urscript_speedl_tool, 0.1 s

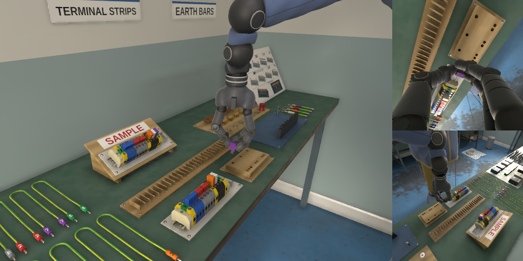R 113 365 724, 1 100 0, 97 0 -23, 1, tips 0 -12 175, 15 2 172, -15 21 179. Camera 473, 0 41 91, 100 -1 0

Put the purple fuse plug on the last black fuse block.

speedl(in_tool([-0.216, -0.055, -0.009, 0.00, 0.00, 0.00]), a=5)
rq_move(255)
set_thumb([0.000, -0.017, 0.006])
set_index([0.000, 0.023, 0.008])
set_middle([0.000, 0.014, 0.010])
